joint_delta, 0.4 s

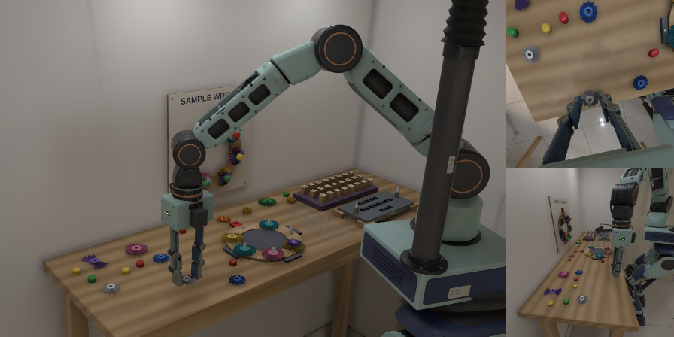R joints -67 45 12 87 -11 49 61, 179 541 848, 0 0 -100, 36 -93 0, 38. Torso joints 328. Base. Camera -856 788 1490, 88 -33 -35, -33 -94 5

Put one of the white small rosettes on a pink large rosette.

R589408501665506431429494
